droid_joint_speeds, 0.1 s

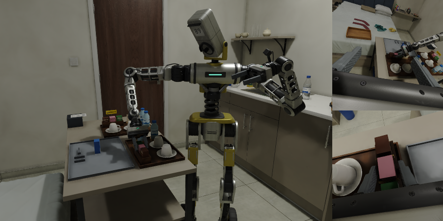R joints 87 93 -133 108 -24 5 -89, 376 -388 69, 63 35 -69, 49 -87 0, 46. L joints 48 37 -15 117 -81 73 -13, 426 84 446, 24 -93 -29, -96 -27 7, 110. Torso joints 477. Base. Camera 1488 -104 587, -96 -13 -26, -13 99 -1

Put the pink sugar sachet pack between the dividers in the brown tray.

[-0.77, 0.34, 0.89, 0.20, -0.75, 0.19, 0.68, 0.58, 0.00, -0.01, -0.01, -0.02, 0.00, 0.00, -0.01, 0.00, 0.000, 0.000, 0.000, 0.00]
